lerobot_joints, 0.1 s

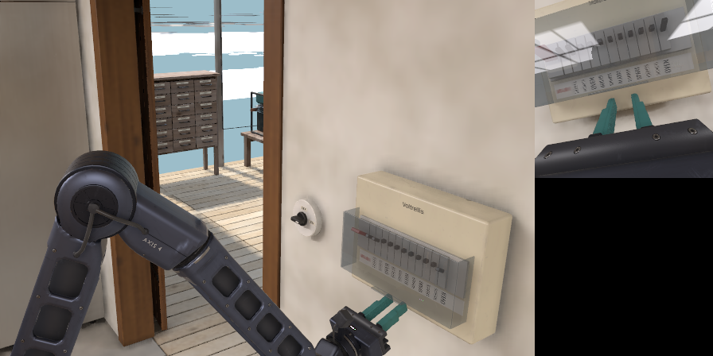R joints 23 16 -1 126 -23 -76 16, 834 -301 1267, 94 0 34, 0 -100 0, 27. Camera 71 -970 1841, 54 79 -30, 83 -56 1
{"j1.pos": 23.3, "j2.pos": 15.9, "j3.pos": -1.2, "j4.pos": 126.3, "j5.pos": -23.5, "j6.pos": -75.5, "j7.pos": 15.6, "grip.pos": 25}

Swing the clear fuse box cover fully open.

{"j1.pos": 23.3, "j2.pos": 14.2, "j3.pos": -1.3, "j4.pos": 125.9, "j5.pos": -23.7, "j6.pos": -73.6, "j7.pos": 16.5, "grip.pos": 25}
